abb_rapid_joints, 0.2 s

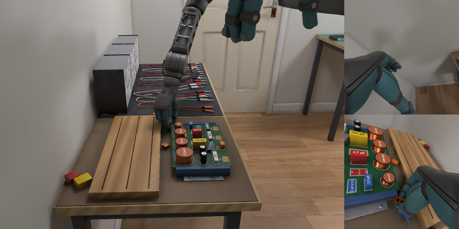R joints 1 73 -54 109 38 -18 26, 325 -312 19, -13 8 -99, 88 46 -8, 7, tips 15 30 125, 15 61 126, 7 44 74, -10 41 66. L joints 49 60 -30 135 58 -100 53, 449 242 459, 0 0 -100, -100 0 0, 96, tips 15 12 123, 21 -106 124, 4 -106 125, -13 -107 122. Torso joints 483. Base. Camera 702 497 514, -38 -81 -45, -90 43 -1
T_ROB_R: MoveAbsJ [0.6,72.7,-53.9,108.8,38.2,-18.3,26.4], vmax, fine, tool0;
T_ROB_R: g_MoveTo 6.8;
T_ROB_R: Set_thumb [15.2,30.4,124.5];
T_ROB_R: Set_index [15.4,60.6,125.9];
T_ROB_R: Set_middle [6.7,43.8,74.0];
T_ROB_R: Set_ring [-9.8,40.6,66.0];
T_ROB_L: MoveAbsJ [48.7,60.0,-29.6,135.4,58.4,-100.3,53.4], vmax, fine, tool0;
T_ROB_L: g_MoveTo 96.0;
T_ROB_L: Set_thumb [15.1,12.0,123.1];
T_ROB_L: Set_index [21.1,-105.7,124.2];
T_ROB_L: Set_middle [4.0,-106.2,125.3];
T_ROB_L: Set_ring [-12.5,-106.9,121.5];
Set_torso [483.3];
Set_base [0.0,0.0,0.0];

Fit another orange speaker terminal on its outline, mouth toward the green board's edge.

T_ROB_R: g_MoveTo 0.0;
T_ROB_R: Set_thumb [16.2,43.4,120.6];
T_ROB_R: Set_index [17.5,46.6,120.9];
T_ROB_R: Set_middle [6.7,43.8,71.6];
T_ROB_R: Set_ring [-9.8,40.5,63.5];
Set_base [0.1,0.1,0.0];
